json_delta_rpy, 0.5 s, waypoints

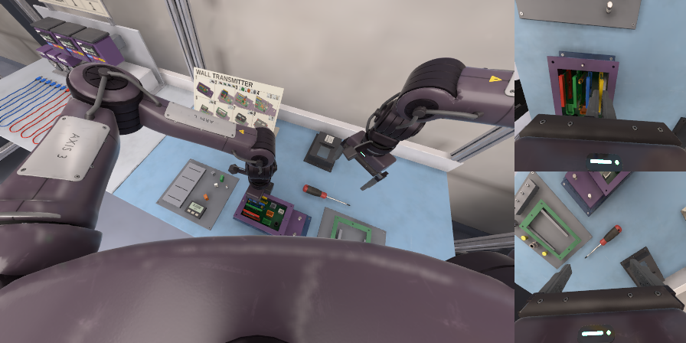R 385 -289 233, 0 0 -100, 87 50 0, 110. L 364 -8 89, 1 0 -100, 91 -42 1, 5. Base. Head 0 60. Camera 122 -2 694, 49 0 -87, 0 -100 0

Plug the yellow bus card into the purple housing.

{"right": {"position": {"x": -0.3, "y": 0.2, "z": 0.2}, "rotation": {"roll": -0.1, "pitch": 0.0, "yaw": 0.0}}, "left": {"position": {"x": -0.4, "y": -0.3, "z": -18.8}, "rotation": {"roll": -0.1, "pitch": -0.1, "yaw": 0.0}, "grip": 0.00}, "base": {"forward": -0.3, "left": -0.1, "turn_left": 0.0}}
